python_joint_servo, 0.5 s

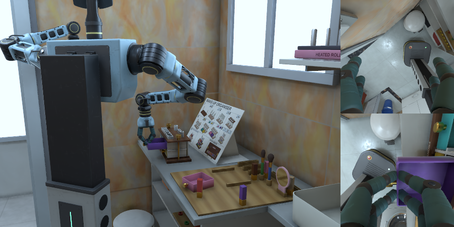R joints 57 28 -92 103 -124 82 -45, 370 -57 102, 1 -3 -100, 56 -83 3, 0, tips 18 -5 130, 19 7 130, -19 6 131, -19 -6 131. L joints 147 82 -122 122 110 -107 131, 353 336 450, 0 0 -100, 0 -100 0, 112, tips 19 66 131, 19 -66 131, -19 -66 131, -19 66 131. Torso joints 860. Base. Camera -952 -696 568, 91 35 -21, 36 -93 -1
right.servo_j([0.987, 0.484, -1.598, 1.803, -2.168, 1.435, -0.788])
right.gripper.move(0.000)
right.move_thumb(0.018, -0.005, 0.130)
right.move_index(0.019, 0.007, 0.130)
right.move_middle(-0.019, 0.006, 0.131)
right.move_ring(-0.019, -0.006, 0.131)
left.servo_j([2.574, 1.430, -2.129, 2.133, 1.918, -1.871, 2.288])
left.gripper.move(0.112)
left.move_thumb(0.019, 0.066, 0.131)
left.move_index(0.019, -0.066, 0.131)
left.move_middle(-0.019, -0.066, 0.131)
left.move_ring(-0.019, 0.066, 0.131)
torso.move(0.860)
base.move(0.000, 0.000, 0.000)

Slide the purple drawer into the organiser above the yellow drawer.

right.servo_j([1.004, 0.566, -1.583, 1.782, -2.136, 1.396, -0.885])
right.move_thumb(0.018, 0.020, 0.114)
right.move_index(0.019, -0.032, 0.096)
right.move_middle(-0.019, -0.034, 0.096)
right.move_ring(-0.019, 0.032, 0.098)
